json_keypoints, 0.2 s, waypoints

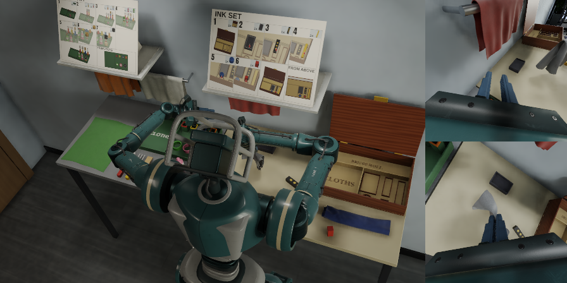R 441 47 176, 44 0 -90, 60 -74 30, 3. L 579 296 172, 50 -77 -40, -87 -44 -24, 20. Base. Camera -568 -419 1512, 56 36 -75, 39 -91 -15
{"right": {"points": [387.6, 47.1, 283.7, 433.8, 56.1, 172.7, 447.9, 38.8, 179.6]}, "left": {"points": [518.6, 387.8, 220.0, 561.2, 287.0, 166.9, 596.3, 304.9, 176.5]}, "base": [0.0, 0.0, 0.000]}

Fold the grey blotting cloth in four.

{"right": {"points": [399.3, 31.3, 281.8, 452.2, 37.9, 173.9, 465.2, 24.7, 181.3]}, "left": {"points": [519.2, 387.9, 220.0, 561.5, 287.0, 166.7, 596.6, 304.8, 176.3]}, "base": [0.1, 0.0, 0.000]}
